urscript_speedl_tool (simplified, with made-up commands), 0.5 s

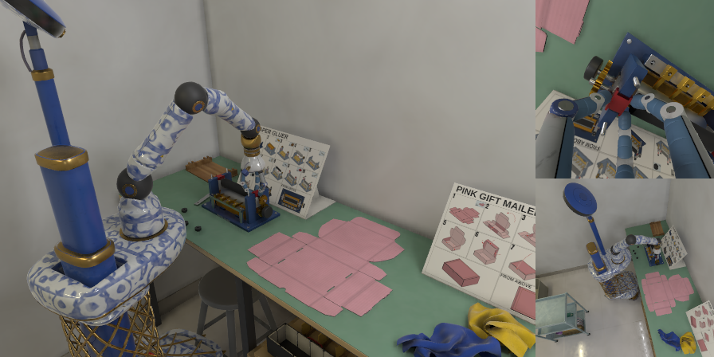R -92 782 1558, 0 100 1, -70 -1 72, 26, tips 0 -28 148, 14 10 147, -15 9 149. Base. Camera 915, -2 43 90, 100 6 0

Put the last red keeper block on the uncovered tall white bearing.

speedl(in_tool([0.000, 0.000, 0.004, 0.00, 0.00, 0.00]), a=5)
rq_move(197)
set_thumb([0.000, -0.012, 0.001])
set_index([0.006, 0.004, 0.000])
set_middle([-0.009, 0.005, 0.001])
set_base([0.000, 0.000, 0.000])
